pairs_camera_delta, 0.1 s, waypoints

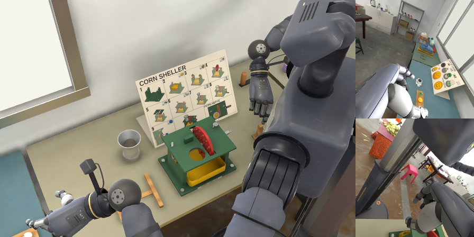R 287 -7 1329, -3 82 57, 7 57 -82, 21, tips 15 22 124, 15 72 125, 6 43 74, -10 40 66, -22 39 60. L -318 215 934, -69 -3 72, 58 -61 53, 51, tips 15 -2 125, 15 -93 125, 6 -44 74, -10 -40 66, -22 -39 60. Base. Camera 2071, 1 -65 -76

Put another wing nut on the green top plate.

R: position x=+17 y=-11 z=+5 rotation rx=-2.2 ry=+10.0 rz=+8.0 grip=+1 thumb thumb_x=+0 thumb_y=+0 thumb_z=+0 index index_x=+1 index_y=+0 index_z=+0 middle middle_x=+0 middle_y=+0 middle_z=-1 ring ring_x=+0 ring_y=+1 ring_z=-1 little little_x=+0 little_y=+0 little_z=-1 | L: position x=+0 y=+0 z=+0 grip=-1 thumb thumb_x=+1 thumb_y=+0 thumb_z=+0 index index_x=+0 index_y=+1 index_z=+0 middle middle_x=+0 middle_y=+0 middle_z=+0 ring ring_x=+0 ring_y=+0 ring_z=+0 little little_x=+0 little_y=+0 little_z=+0 | base forward=+0 left=+0 turn_left=+0.0
